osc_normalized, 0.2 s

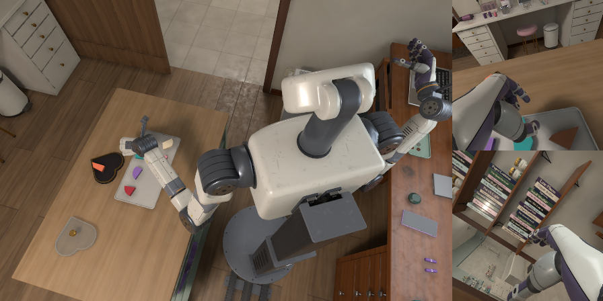R 347 -491 468, 87 48 9, 48 -88 3, 96, tips 15 -12 123, 21 106 124, 4 106 125, -13 107 122, -28 104 102. L 467 509 56, 38 -13 -92, -31 -95 0, 22, tips 15 -21 124, 15 -73 125, 7 -44 74, -10 -40 66, -22 -39 59. Base. Camera -196 283 1164, 43 -12 -90, -26 -97 1

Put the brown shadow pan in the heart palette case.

[0.000, 0.000, 0.000, 0.000, 0.000, 0.000, -1.00, 0.000, 0.000, 0.000, 0.000, 0.000, 0.000, 0.000, 0.000, 0.000, 0.000, 0.000, 0.000, 0.000, 0.000, 0.000, 0.053, -0.184, -0.004, -0.052, -0.102, -0.321, 0.54, 0.000, 0.000, 0.000, 0.000, 0.000, 0.000, 0.000, 0.000, 0.000, 0.000, 0.000, 0.000, 0.000, 0.000, 0.000, 0.000, 0.000, 0.000]
